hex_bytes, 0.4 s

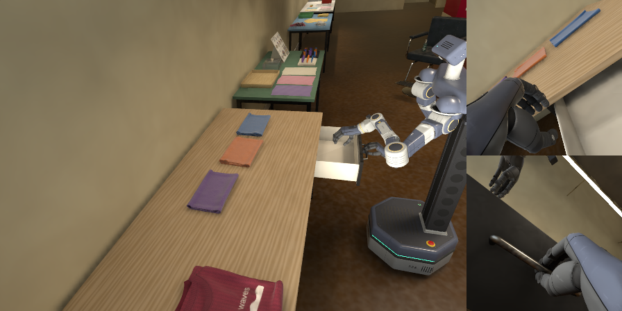R 770 1093 1649, -92 28 29, -27 -96 8, 0, tips 16 42 123, 22 50 124, 6 46 123, -13 49 121, -27 57 109. L 552 919 1503, -32 94 11, 89 34 -29, 39, tips 15 -20 124, 21 -74 126, 4 -74 125, -12 -75 122, -27 -77 109. Base. Camera 1801, -5 54 84, 100 9 0

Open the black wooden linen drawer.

8007DB780800800800FFF80080080080080080080080080080080080080280E7FC8048017FF80080080096F800800800800800800800800800800800800800800800800800800
